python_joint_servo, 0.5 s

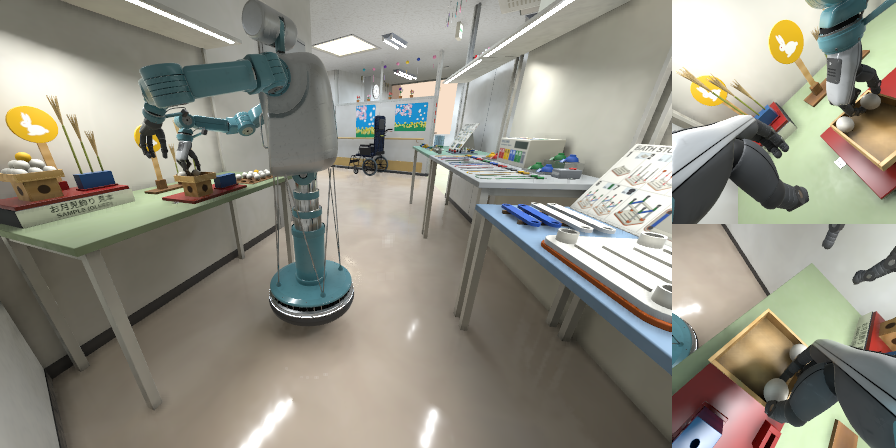R joints 67 3 -61 62 55 -84 -20, 525 -13 856, -14 -38 -91, 32 85 -41, 18, tips 15 24 124, 15 70 125, 6 45 63. L joints 78 51 -76 109 55 -63 41, 535 187 952, 0 -1 -100, -94 35 0, 56, tips 15 -11 124, 21 -82 125, 4 -82 125. Torso joints 306. Base. Camera -155 1148 1036, 1 -93 -37, -100 -1 -1
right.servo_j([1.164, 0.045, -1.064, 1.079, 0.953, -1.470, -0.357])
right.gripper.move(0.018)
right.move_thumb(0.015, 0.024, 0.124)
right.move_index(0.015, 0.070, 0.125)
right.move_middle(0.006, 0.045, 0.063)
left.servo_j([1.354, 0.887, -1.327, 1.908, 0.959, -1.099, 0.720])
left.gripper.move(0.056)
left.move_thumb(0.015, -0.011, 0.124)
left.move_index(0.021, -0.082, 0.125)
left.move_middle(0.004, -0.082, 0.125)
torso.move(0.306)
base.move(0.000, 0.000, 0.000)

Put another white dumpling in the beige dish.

right.servo_j([1.165, 0.045, -1.063, 1.080, 0.954, -1.471, -0.356])
right.gripper.move(0.022)
right.move_thumb(0.015, 0.022, 0.124)
right.move_index(0.015, 0.073, 0.125)
right.move_middle(0.007, 0.045, 0.063)
left.move_thumb(0.015, -0.010, 0.124)
left.move_middle(0.005, -0.082, 0.125)
